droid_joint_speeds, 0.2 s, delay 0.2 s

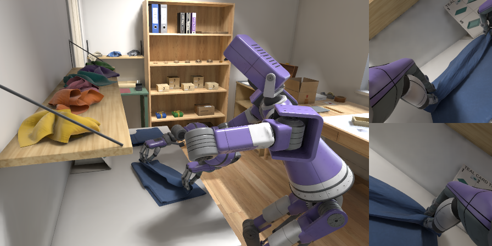R joints 69 27 -41 89 40 -36 4, 662 -51 842, 41 27 -87, 73 48 49, 1, tips 15 36 125, 22 51 126, 4 53 126, -13 48 122. L joints 122 28 -130 141 21 -115 141, 429 134 852, 39 15 -91, -84 -34 -42, 0, tips 16 -37 125, 22 -52 126, 6 -50 125, -12 -47 122. Torso joints 369. Base. Camera 311 1074 1460, 13 -93 -33, -99 -15 2

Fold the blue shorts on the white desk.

[0.00, 0.01, 0.00, 0.00, 0.01, 0.01, 0.00, 1.00, 0.000, 0.000, 0.000, 0.000, 0.000, 0.000, 0.000, 0.000, 0.000, 0.000, 0.000, 0.000, -0.03, -0.05, 0.02, -0.04, 0.04, -0.06, 0.02, 1.00, 0.000, 0.000, 0.000, 0.000, 0.000, 0.000, 0.000, 0.000, 0.000, 0.000, 0.000, 0.000, 0.000, 0.000, 0.000, 0.00]
